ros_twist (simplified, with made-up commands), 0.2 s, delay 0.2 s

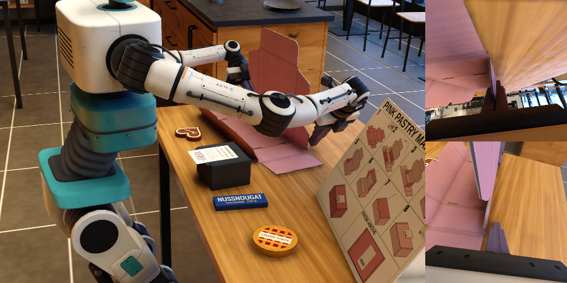R 603 -145 828, 0 59 -81, 100 0 0, 0. L 575 142 837, -1 -85 -52, 100 -1 -1, 3. Base. Camera -294 -1344 1511, 39 82 -43, 91 -42 1

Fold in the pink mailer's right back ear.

right_twist: {linear: {x: -0.079, y: 0.001, z: -0.002}, angular: {x: 0.17, y: -0.01, z: 0.00}}
right_gripper: {position: 0.000}
left_twist: {linear: {x: 0.000, y: 0.000, z: 0.000}, angular: {x: 0.00, y: 0.00, z: 0.00}}
left_gripper: {position: 0.000}
cmd_vel: {linear: {x: 0.000, y: 0.000}, angular: {z: 0.00}}
